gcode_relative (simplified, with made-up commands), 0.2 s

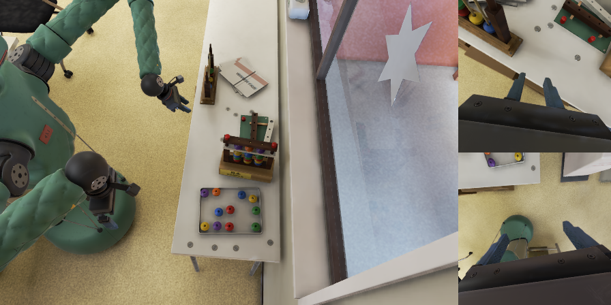R 470 -403 384, 0 0 -100, 0 -100 0, 110. L 660 143 100, 57 10 -82, 17 -99 0, 37. Base. Camera 730 -737 1221, 7 49 -87, 99 -10 3

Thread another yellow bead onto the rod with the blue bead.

T2 G91 G1 X11.6 Y-57.8 Z-1.3 A0.2 B0.1 C1.5 S37.5
